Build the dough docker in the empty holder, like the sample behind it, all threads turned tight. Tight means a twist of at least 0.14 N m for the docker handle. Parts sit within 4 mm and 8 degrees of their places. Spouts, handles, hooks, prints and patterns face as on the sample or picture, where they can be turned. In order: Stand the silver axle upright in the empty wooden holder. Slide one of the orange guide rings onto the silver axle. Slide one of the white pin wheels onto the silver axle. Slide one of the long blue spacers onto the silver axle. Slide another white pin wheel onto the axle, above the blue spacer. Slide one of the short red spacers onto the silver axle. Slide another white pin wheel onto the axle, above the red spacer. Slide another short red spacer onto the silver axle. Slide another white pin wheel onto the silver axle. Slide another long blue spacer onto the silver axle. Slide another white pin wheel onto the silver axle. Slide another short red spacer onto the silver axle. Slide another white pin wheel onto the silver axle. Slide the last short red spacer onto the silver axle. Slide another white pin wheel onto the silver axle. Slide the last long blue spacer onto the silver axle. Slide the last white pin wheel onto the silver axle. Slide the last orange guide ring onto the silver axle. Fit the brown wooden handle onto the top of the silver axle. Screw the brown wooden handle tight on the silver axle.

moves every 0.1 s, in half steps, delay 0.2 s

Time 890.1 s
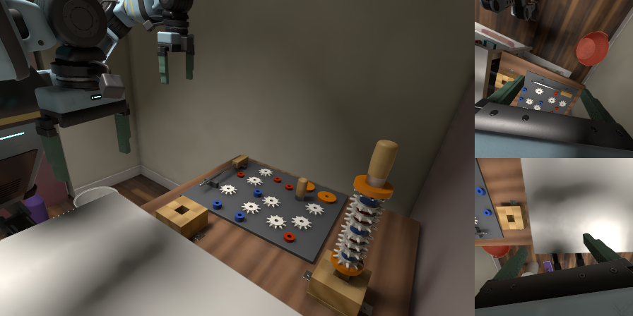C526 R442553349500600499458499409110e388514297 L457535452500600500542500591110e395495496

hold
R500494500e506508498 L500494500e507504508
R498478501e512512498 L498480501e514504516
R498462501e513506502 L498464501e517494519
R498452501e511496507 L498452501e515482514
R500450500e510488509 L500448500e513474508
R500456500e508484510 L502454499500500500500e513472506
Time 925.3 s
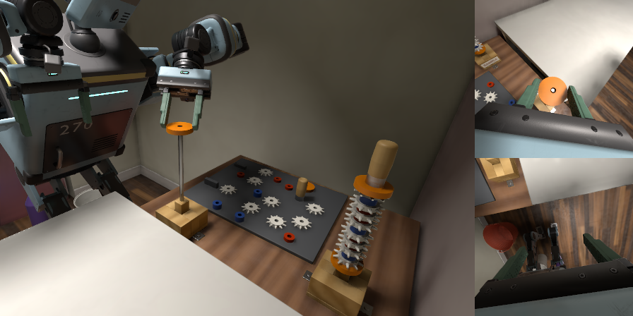C526 R405552385500600499443499418110e367512320 L472545378499571429400500502054e495505490

L502548499e505512496
L500564500e509522495
L500576500e512532492
L500582500e512538487
L500580500e512540487
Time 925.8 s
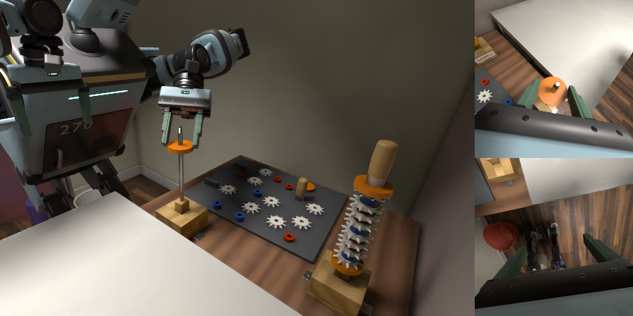C526 R405552385500600499443499418110e367512320 L472555378499571429400500502054e497508490

L500580500e510538486
L500580500
L500572500
L501562502
L503544501
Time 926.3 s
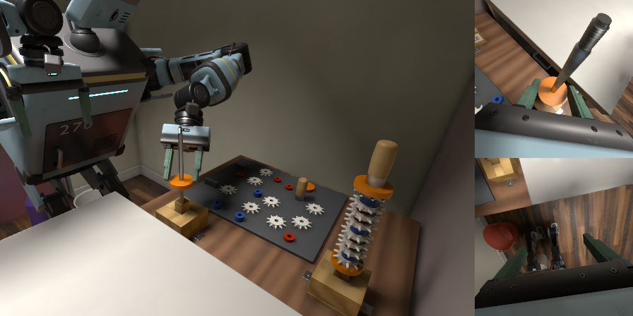C526 R405552385500600499443499418110e367512320 L472579378499571429400500502054e500519486

L502526499
hold
hold
hold
L500500500
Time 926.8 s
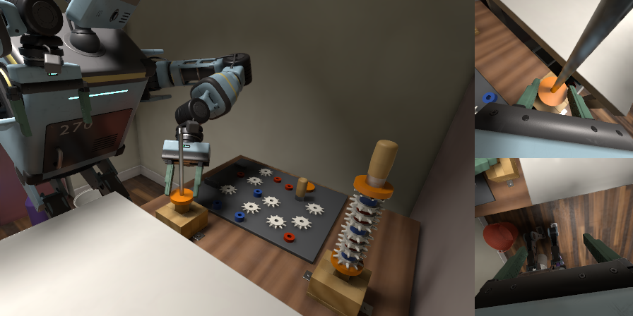C526 R405552385500600499443499418110e367512320 L472588378499571429400500502054e501527485

hold
L500502500
L500504500
L500506500
L500506500
L500506500e500498500
L500506500e499496498
L500506500
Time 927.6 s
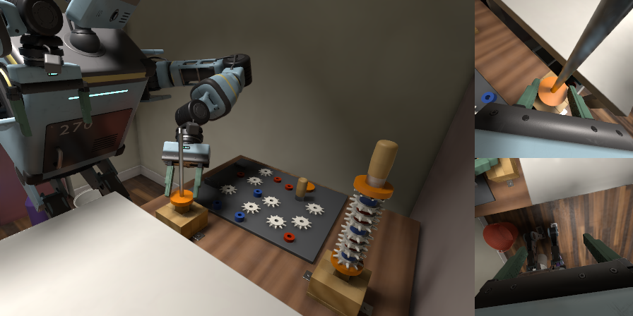C526 R405552385500600499443499418110e367512320 L472589378499571429400500502054e501528485

L500506500
L500500500
hold
hold
hold
hold
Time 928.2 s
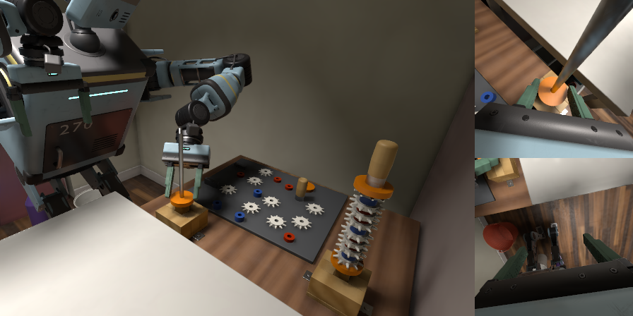C526 R405552385500600499443499418110e367512320 L472589378499571429400500502054e501527485

hold
L500500500500500500512
hold
hold
hold
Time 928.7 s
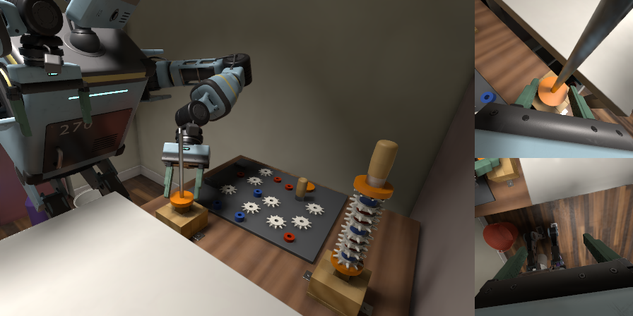C526 R405552385500600499443499418110e367512320 L472589378499571429400500502065e501527485

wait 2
L501496515
L502490535
L509484562500498500500
L517482585500496500480e505488587
Re500500500 L540490592500492500500e500488602
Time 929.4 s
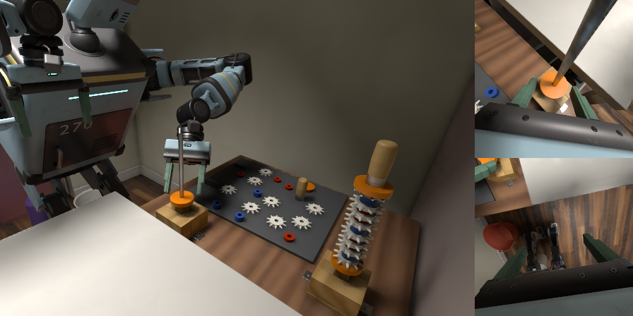C526 R405552385500600499443499418110e367512320 L472588381499571429400500502066e502527488

L564498588500486500500e494496604
L576508586501482502500e488508599
L581502580500482500500e484506599
L581508582500482500500e478510595
L583508581500480500500e473510588
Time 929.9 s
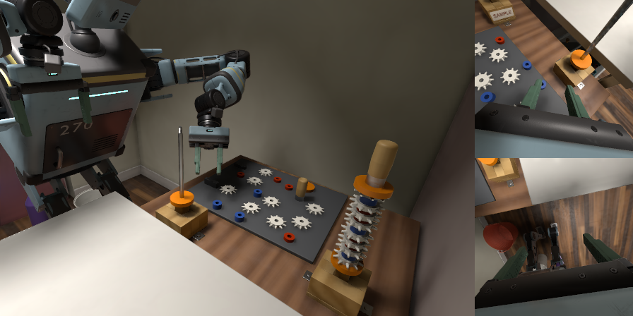C526 R405552385500600499443499418110e367512320 L485586404506570429400500492046e502526514

L583506581502480499500
L585506580502480499500
L583508581501482502500
L583508581500482500500
L581506582500480500500
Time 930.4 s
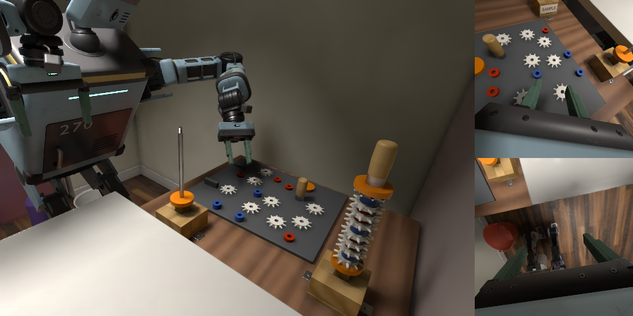C526 R405552385500600499443499418110e367512320 L510588428519571432404500473046e495529538

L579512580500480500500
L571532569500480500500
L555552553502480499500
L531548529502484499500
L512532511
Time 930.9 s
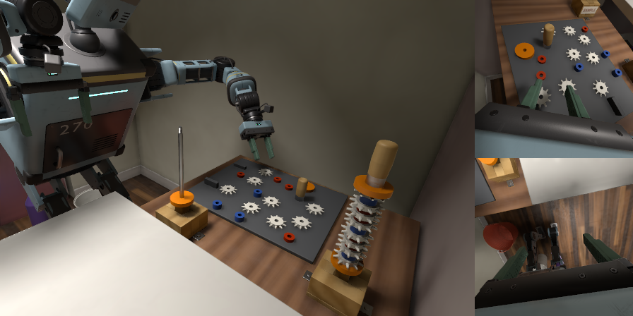C526 R405552385500600499443499418110e367512320 L530594447531571436410500456046e486535552

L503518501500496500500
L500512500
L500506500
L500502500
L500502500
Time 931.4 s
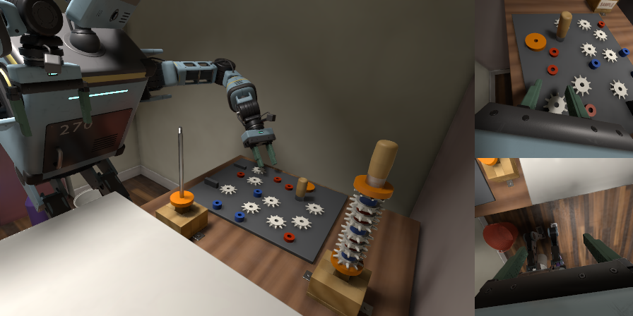C526 R405552385500600499443499418110e367512320 L533600450535571439413500451046e486538552

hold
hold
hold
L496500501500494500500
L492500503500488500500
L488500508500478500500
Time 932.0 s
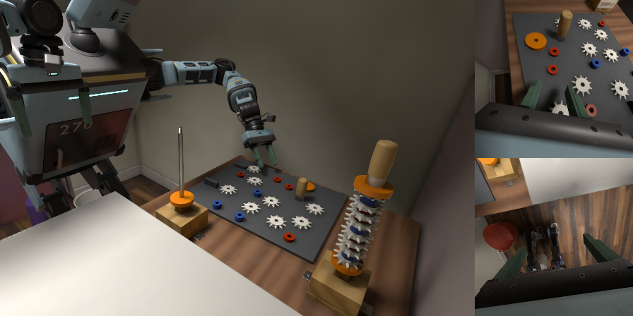C526 R405552385500600499443499418110e367512320 L533601450535571439413500451046e486538552

L485500512500470500500
L483500512500464500500
L481500511500462500500
L481500511500462500500e511498488
L481500513500462500500
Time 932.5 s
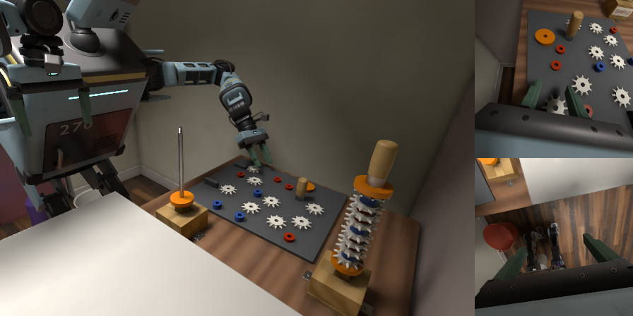C526 R405552385500600499443499418110e367512320 L530601452547571448426500433046e486540553

L483500512500462500500
L482502510500466500500
L488502508500476500500
L493500505500486500500
L497500503500492500500
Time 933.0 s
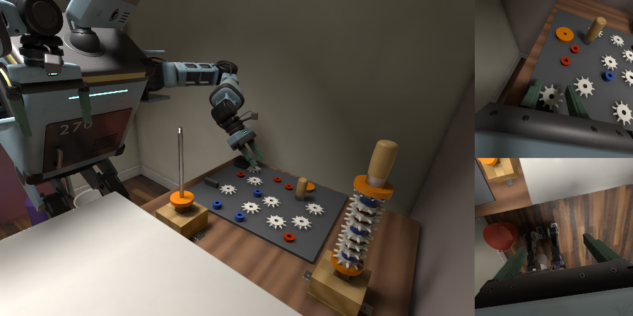C526 R405552385500600499443499418110e367512320 L525601456562571467453500412046e489540548

L496500501
hold
hold
hold
hold
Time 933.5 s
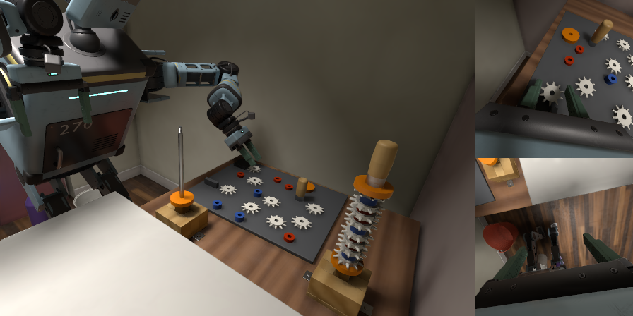C526 R405552385500600499443499418110e367512320 L524601456565570471459500409046e490540546

L500500500500498500500
hold
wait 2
L502512499
L502524499
L502526499
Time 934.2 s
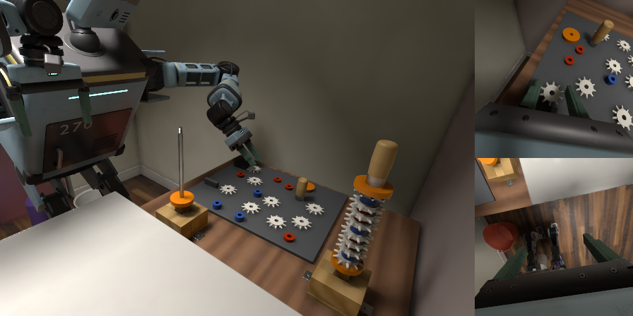C526 R405552385500600499443499418110e367512320 L524601456565570472460500408046e491540546

L502522499
L500514500500498500500
L500508500
L500502500
hold
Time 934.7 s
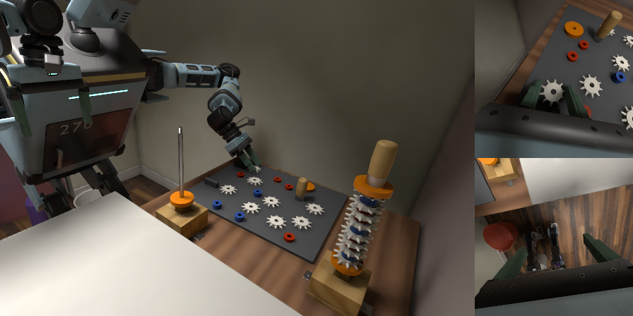C526 R405552385500600499443499418110e367512320 L524606456565570472461500408046e492542545

L500500500500500500460
L500500500500500500460
L500502500501500502460
L502502499501500502490
L502502499500500500490
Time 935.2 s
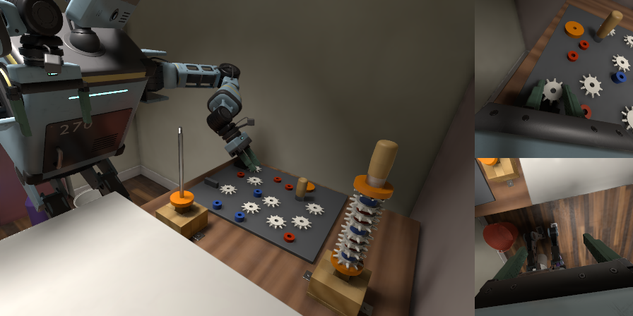C526 R405552385500600499443499418110e367512320 L524606456565570472461500408035e492542545

L502502499500500500490e502494499
Le502494495
hold
hold
hold
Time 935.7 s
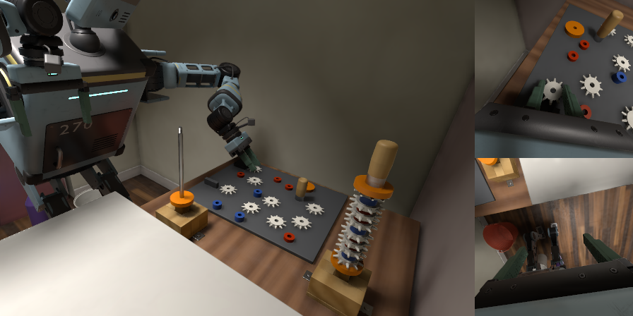C526 R405552385500600499443499418110e367512320 L524606456565571472461500408034e492541544

hold
L500488500500506500500
L499470496500510500500
L490440484500518500500
L481418471500526500500
L468414450500532500500e500470500
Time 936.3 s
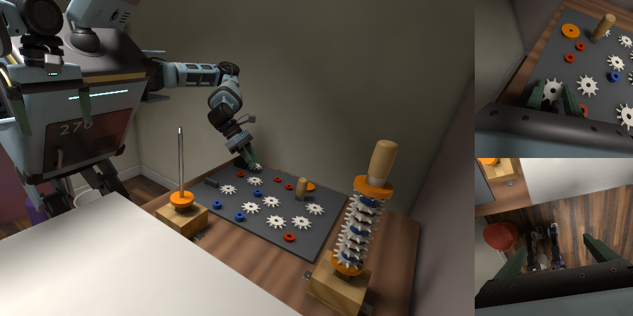C526 R405552385500600499443499418110e367512320 L524602455564571469456500410034e491541546

L458422434500532500500e514466478
L452426423500532500500e520464466
L451430422500532500500e522464460
L450430422500532500500e521458457
L451428422498532501500e518458449
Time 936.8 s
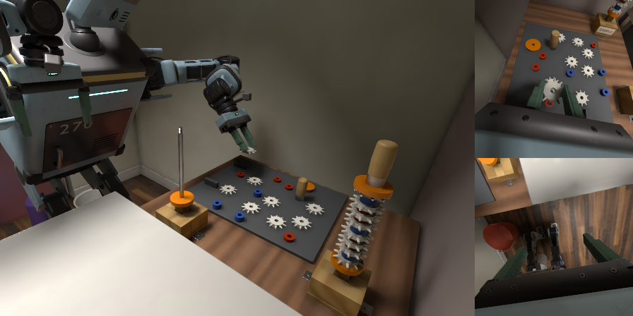C526 R405552385500600499443499418110e367512320 L514580440552571452432500426034e492533544

L451428422498532501500e516456448
L450430422500532500500e514452449
L450430424500532500500
L450428424500532500500
L450428424498532501500
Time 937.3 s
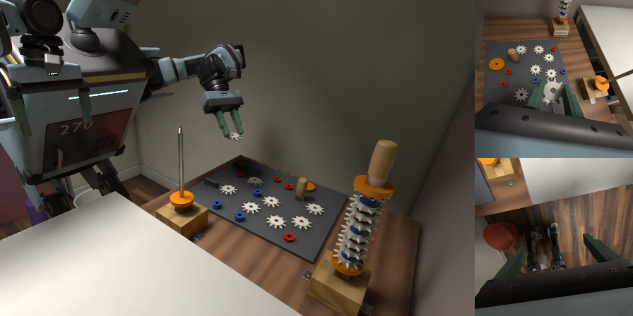C526 R405552385500600499443499418110e367512320 L500561419536571439414500449034e496521530

L450430424498532501500e502460438
L450434422500532500500e500460432
L448438418500532500500e498466429
L445454415500532500500e498476420
L444470413498532501500e498488416
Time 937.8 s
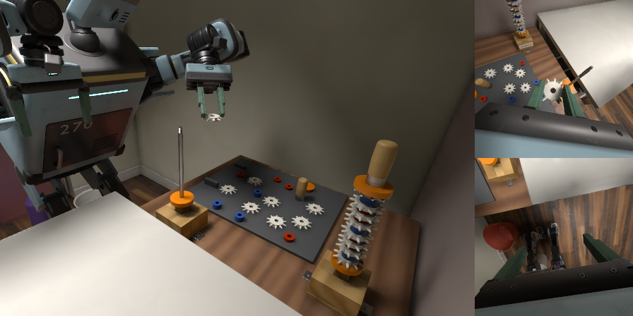C526 R405552385500600499443499418110e367512320 L486543399516571432403500477034e497510513

L450486422498528501500e499498424
L462502439498520501500e497502437
L478512467497510499500e498504465
L492516488500504500500
L499512498
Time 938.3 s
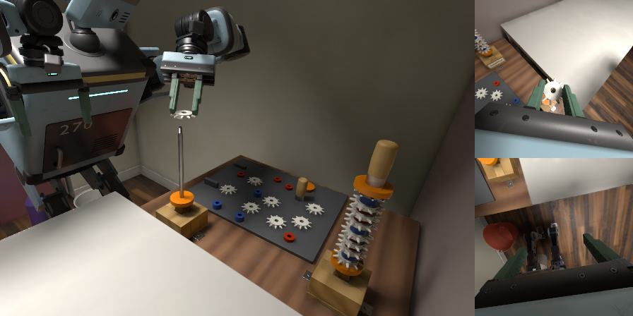C526 R405552385500600499443499418110e367512320 L473538379499571429400500501034e497507493

L502506499
L500504500
L500502500
hold
hold
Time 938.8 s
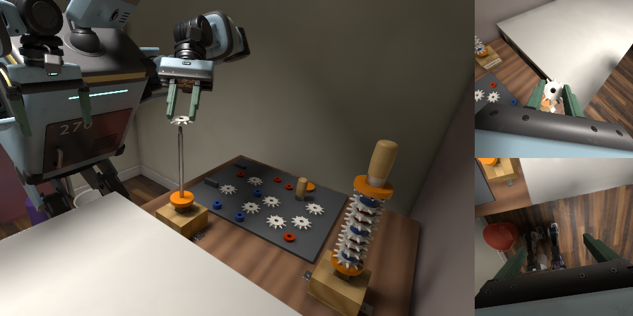C526 R405552385500600499443499418110e367512320 L473540378499571430400500502034e497508491

hold
L499504498
L497508497
L497514497
L499516496
L499520498
L500522500
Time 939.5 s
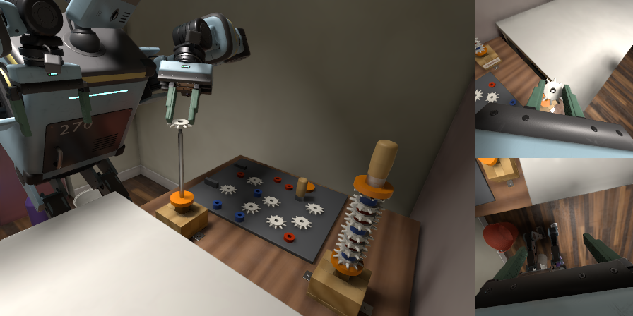C526 R405552385500600499443499418110e367512320 L472542378499571430400500502034e497508490

L500530500
L500540500
L500558500
L500572500e509530497
L500582500e509530495
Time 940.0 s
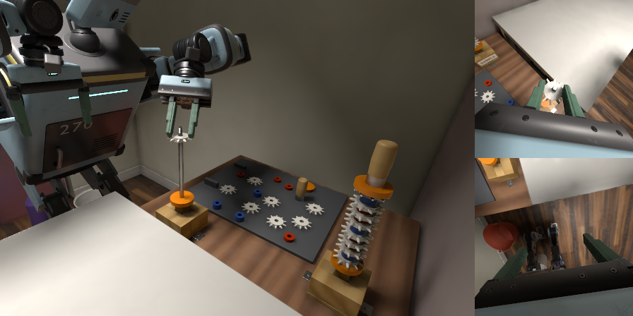C526 R405552385500600499443499418110e367512320 L472551378499571429400500502034e498512490

L500582500
L500584500
L500584500
L501578502
L500566500e504534492
